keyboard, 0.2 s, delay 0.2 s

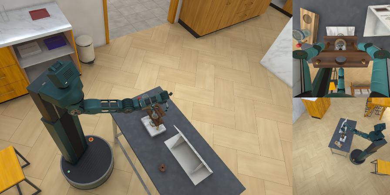R 220 1350 943, -1 100 -2, 0 -2 -100, 100, tips 0 -58 153, 50 29 153, -50 29 153. Base. Camera 1640, 7 79 61, 100 -9 0

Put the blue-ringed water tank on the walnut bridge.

> a6 r24 w19 q1 l1 x8 thumb 0 5 0 index -5 -3 0 middle 6 -3 0
